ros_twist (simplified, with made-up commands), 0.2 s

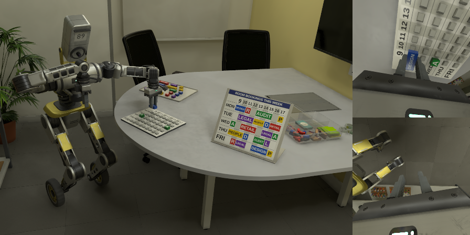R 329 -98 172, 0 0 -100, 97 -25 0, 35. L 393 324 66, 0 0 -100, 8 -100 0, 23. Base. Camera 1829 -867 896, -64 63 -44, 68 73 4

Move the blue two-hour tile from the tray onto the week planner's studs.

right_twist: {linear: {x: 0.000, y: 0.000, z: 0.000}, angular: {x: 0.00, y: 0.00, z: 0.00}}
right_gripper: {position: 0.035}
left_twist: {linear: {x: 0.002, y: -0.001, z: -0.039}, angular: {x: 0.00, y: 0.00, z: 0.00}}
left_gripper: {position: 0.000}
cmd_vel: {linear: {x: 0.000, y: 0.000}, angular: {z: 0.00}}
